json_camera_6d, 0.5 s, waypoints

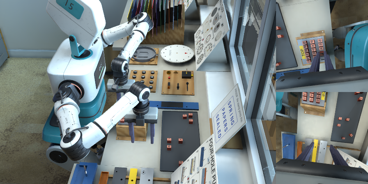R 19 199 1367, 5 78 62, 99 3 -12, 70. L -73 81 1640, 4 78 62, -99 -3 11, 17. Base. Camera 1958, -5 -78 -62
{"right": {"position": [0.019, 0.199, 1.367], "rotation": [0.110, -0.625, 0.773, 0.993, 0.031, -0.116], "gripper": 0.070}, "left": {"position": [-0.073, 0.081, 1.640], "rotation": [-0.108, 0.623, -0.775, -0.993, -0.033, 0.112], "gripper": 0.017}, "base": [0.000, 0.000, 0.000]}

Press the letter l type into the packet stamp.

{"right": {"position": [0.019, 0.199, 1.367], "rotation": [0.110, -0.625, 0.773, 0.993, 0.031, -0.116], "gripper": 0.070}, "left": {"position": [-0.072, 0.088, 1.646], "rotation": [-0.104, 0.622, -0.776, -0.994, -0.030, 0.109], "gripper": 0.000}, "base": [0.000, 0.000, 0.000]}
